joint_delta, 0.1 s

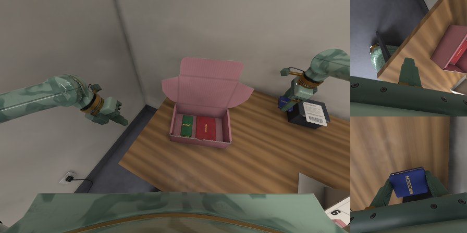R joints 92 58 -109 63 121 -80 -37, 521 -507 879, 0 -1 -100, 89 -45 1, 68. L joints 68 64 -79 121 105 -72 76, 397 200 910, 4 -43 -90, 6 -90 43, 0. Torso joints 336. Base. Head 0 57. Camera 137 0 1359, 54 0 -84, 0 -100 0

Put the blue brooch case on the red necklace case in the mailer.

R551546502596491449549487 B500500500 E501500
